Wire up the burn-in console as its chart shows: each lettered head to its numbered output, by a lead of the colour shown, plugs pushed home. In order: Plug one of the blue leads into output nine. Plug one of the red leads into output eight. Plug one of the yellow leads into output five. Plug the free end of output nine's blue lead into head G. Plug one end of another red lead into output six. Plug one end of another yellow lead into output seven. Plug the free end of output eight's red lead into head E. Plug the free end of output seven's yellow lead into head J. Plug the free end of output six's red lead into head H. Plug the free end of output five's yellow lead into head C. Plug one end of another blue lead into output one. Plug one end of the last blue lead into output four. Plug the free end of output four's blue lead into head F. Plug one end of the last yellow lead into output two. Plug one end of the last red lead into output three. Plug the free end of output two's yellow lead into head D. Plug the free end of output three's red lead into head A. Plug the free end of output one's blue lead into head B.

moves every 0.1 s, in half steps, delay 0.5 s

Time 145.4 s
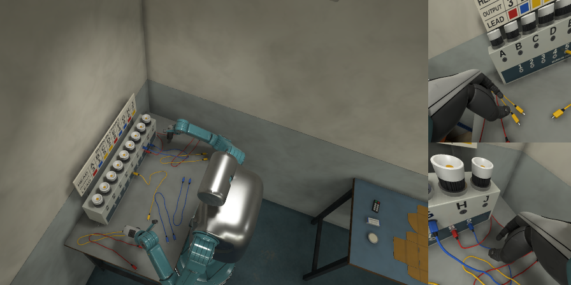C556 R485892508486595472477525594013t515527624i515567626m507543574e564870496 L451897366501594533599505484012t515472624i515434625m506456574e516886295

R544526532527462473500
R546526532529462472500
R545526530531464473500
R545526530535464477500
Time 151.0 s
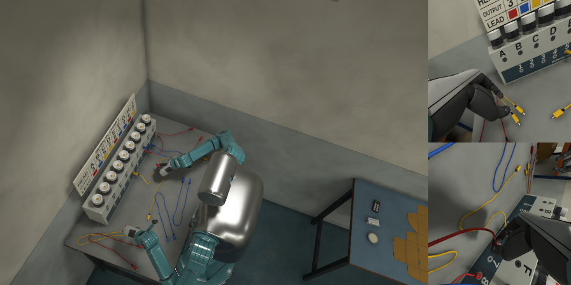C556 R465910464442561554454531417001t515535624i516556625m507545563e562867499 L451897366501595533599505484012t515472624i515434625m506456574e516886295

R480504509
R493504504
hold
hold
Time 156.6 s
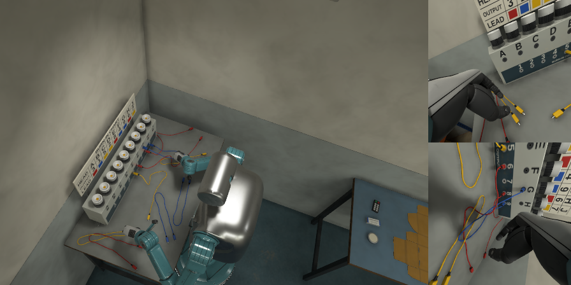C556 R514898489544565562414509550013t515527624i515567625m506544574e576887473 L451897366501594533599505484012t515472624i515434625m506456574e516886295

R541544544507550502500e485516444
R529552533506544500500e479510460
R519548519504532501500e483506480
R509538510503518501500
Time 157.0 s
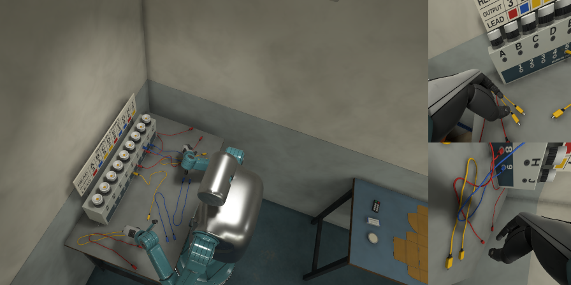C556 R526901499562565544440504580013t515527624i515567625m506544574e579891462 L451897366501594533599505484012t515472624i515434625m506456574e516886295

R506524505
R503514501
hold
hold
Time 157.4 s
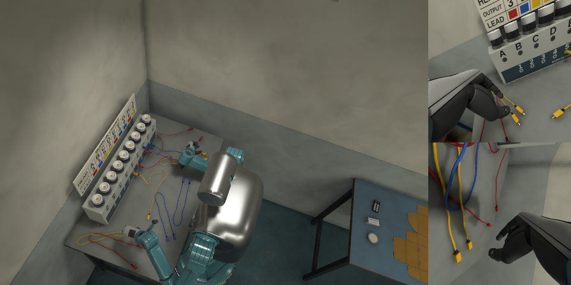C556 R532910505572564528464500593013t515527624i515567625m506544574e575894453 L451897366501595533599505484012t515472624i515434625m506456574e516886295

R500500500
hold
hold
R509520503
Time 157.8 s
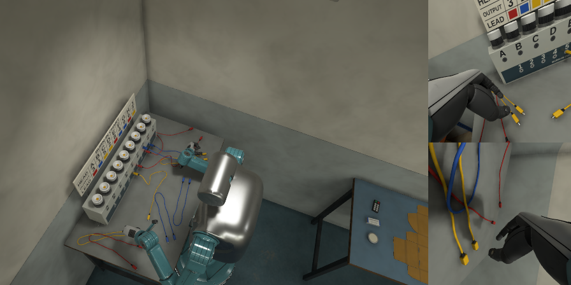C556 R533913505572564526467500594013t515527624i515567625m506544574e575894452 L451897366501594533599505484012t515472624i515434625m506456574e516886295

R519540509
R526554511499502498500
R528556510t500502500i500498500
R523548507t500504500i500496500
R516536505t500504500i500496500
R508518504t499504500i500496500
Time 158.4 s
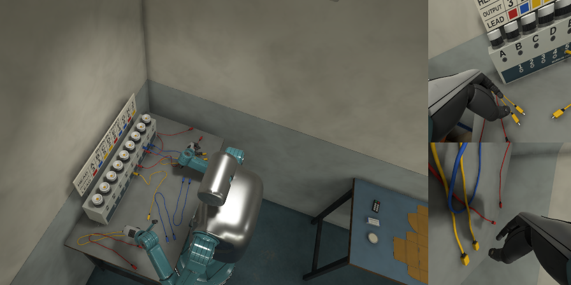C556 R534916506572564526466500594013t515527624i515567625m506544574e578894452 L451897366501594533599505484012t515472624i515434625m506456574e516886295

Rt499504500i500496500
R500500500t500504500i501496500
Rt500504500i500495500
Rt500504500i500495500
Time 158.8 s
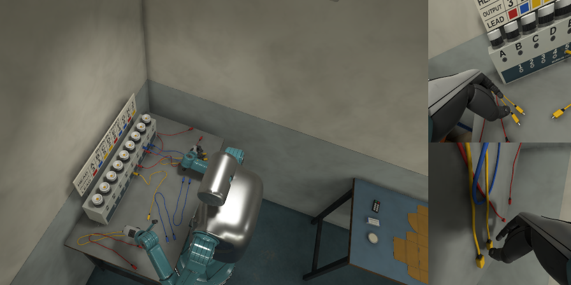C556 R540927508573564525467500594008t516530624i515564625m506544574e582893450 L451897366501594533599505484012t515472624i515434625m506456574e516886295

Rt501505498i501495498
Rt502516494i503485494m500500497
R500488500500498500500t503525489i505476488
R501464497499496503500t503526489i505475488m500500497
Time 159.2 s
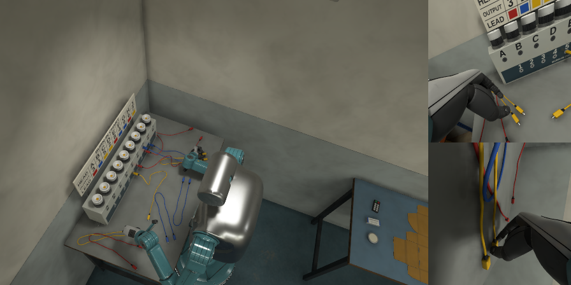C556 R540928508573564525467500594003t515534624i516560626m506544574e582893450 L451897366501594533599505484012t515472624i515434625m506456574e516886295

R501442497498486501500t503526489i505474488m500500497
R501430496496470499500m500500497
R494428489495456497500m500500497e547488502
R484432482494450495500m500500497e541488498
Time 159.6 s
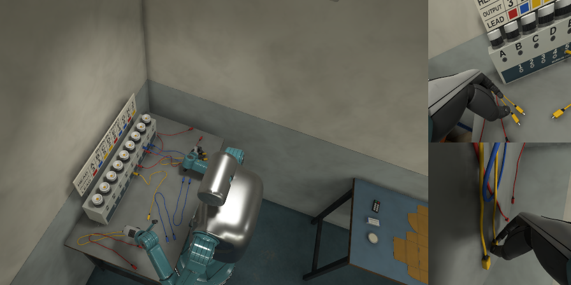C556 R540927508573564526467500594000t515536624i516558625m506544572e582893450 L451897366501595533599505484012t515472624i515434625m506456574e516886295

R470448470496448495500e531488505
R454466460496448495500m500500497e521490514
R444482455496448493500
R441492453496448493500i505475488m500500497
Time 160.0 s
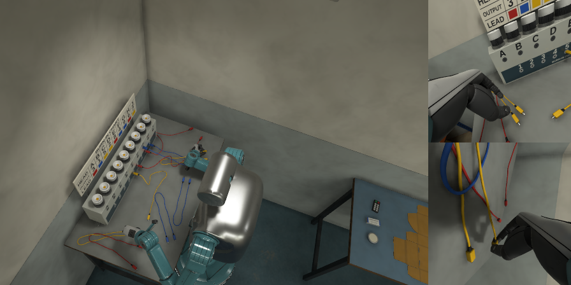C556 R540915507568565535453502588000t515536624i516557625m507544569e590892451 L451897366501594533599505484012t515472624i515434625m506456574e516886295

R440496456496446493500
R440498456496446493500
R437500459496448495500m500501499
R436502462498448494500
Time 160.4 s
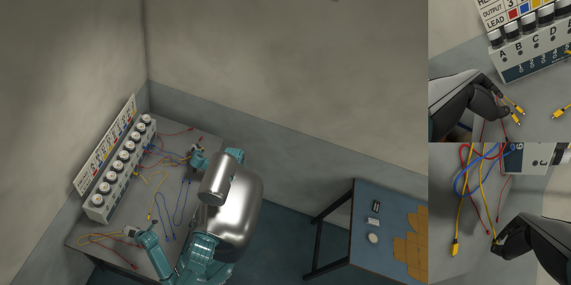C556 R532906501553564556424507564000t515536624i516557625m507544566e594890453 L451897366501595533599505484012t515472624i515434625m506456574e516886295

R436502463498446494500
R437504467498446492500
R434504470500448492500
R433504473500448494500
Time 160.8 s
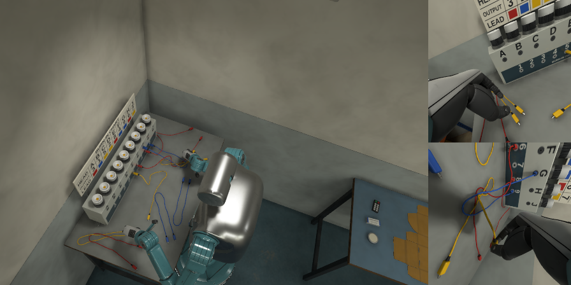C556 R518905492531563571406513530000t515536624i516557625m507544564e594889458 L451897366501595533599505484012t515472624i515434625m506456574e516886295

R433506473502446493500
R433506475502446493500
R433508479503446495500
R431508482503446495500
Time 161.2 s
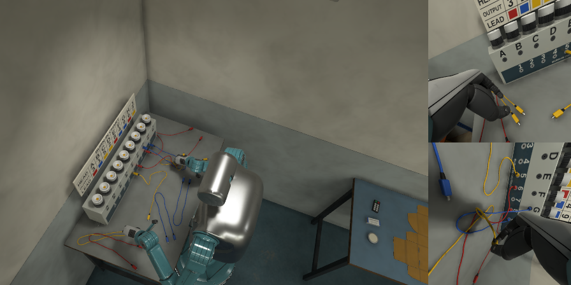C556 R504905485506563577402518493000t515536624i516557625m507545563e590887467 L451897366501595533599505484012t515472624i515434625m506456574e516886295

R431512486503446495500
R430514491503446495500
R431518501505446494500
R432524511505446494500
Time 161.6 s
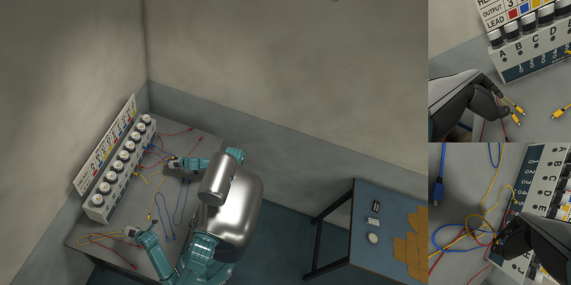C556 R489906479480562576413524457000t515536624i516557625m507545563e583884478 L451897366501595533599505484012t515472624i515434625m506456574e516886295

R435528520505448496500
R439530526504452499500
R447526525504464499500
R454516521502480499500
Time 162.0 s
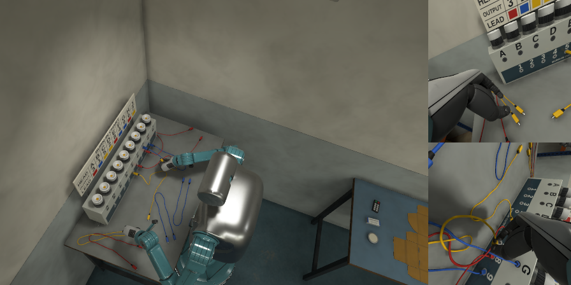C556 R473909476454561565437529428000t515536624i516557625m507545563e573877489 L451897366501595533599505484012t515472624i515434625m506456574e516886295

R466508513500492500500
R481504506
R492502502
hold
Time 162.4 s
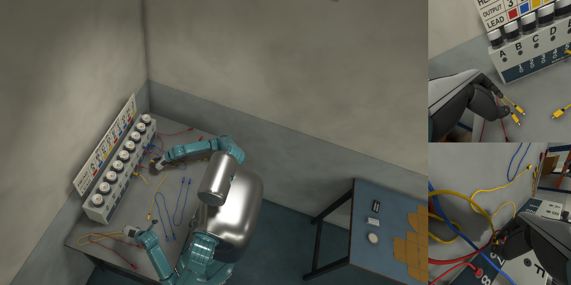C556 R459915479436560548466534412000t515536624i516557625m507545563e563869498 L451897366501595533599505484012t515472624i515434625m506456574e516886295

hold
hold
hold
hold
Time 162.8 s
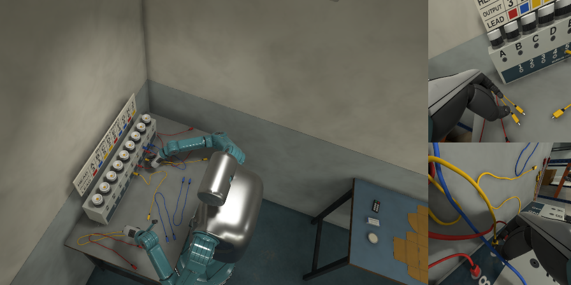C556 R453917481433560544471534410000t515536624i516557625m507545563e559868497 L451897366501595533599505484012t515472624i515434625m506456574e516886295

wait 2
Rt505527488
hold
R498500501t505529486i505472486
R496504501500498500500t505531485i506470484
R494506502
R492504502501498502500t505531485
R489500504
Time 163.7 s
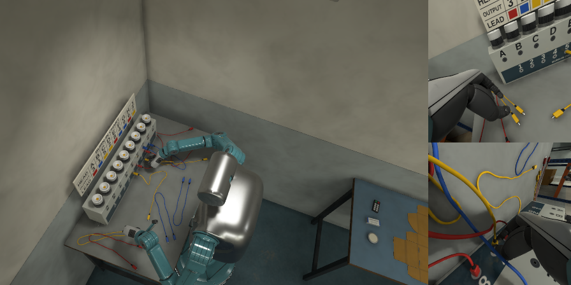C556 R453917481433560544471534410000t515536624i516558625m507545563e559868497 L451897366501595533599505484012t515472624i515434625m506456574e516886295

R487500504
R487500504
R489498506
R486496509
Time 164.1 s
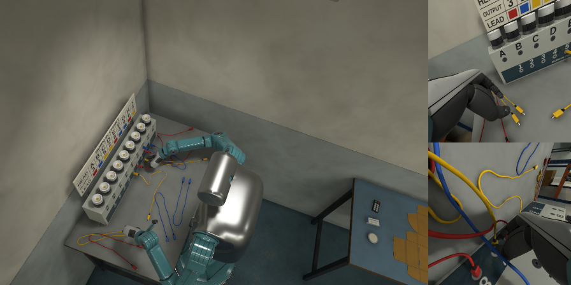C556 R452918482433560544472534410000t515536624i516558625m507545563e558868497 L451897366501595533599505484012t515472624i515434625m506456574e516886295

R483494512
R481494514
R480496515
R478498515
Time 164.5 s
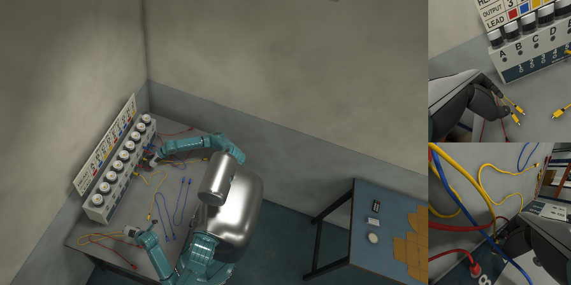C556 R450917483432560543472534410000t515537624i516558625m507545563e556868497 L451897366501594533599505484012t515472624i515434625m506456574e516886295

R481500514
R485500513
hold
hold
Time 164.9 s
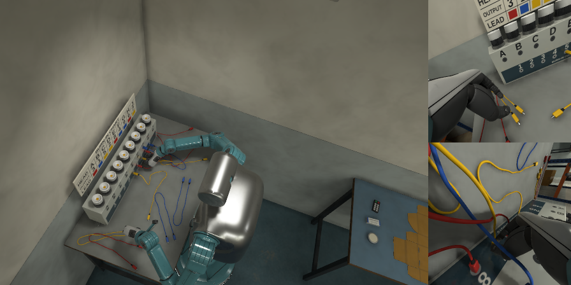C556 R448917483433560543473534410000t516537624i517558625m507545563e554867497 L451897366500594533599505484012t515472624i515434625m506456574e516886295

R492500507500500500500t501518493i502482492
R498500501t500502500i500498500
R498500501t500499500i501501500
Rt501499500i501501500
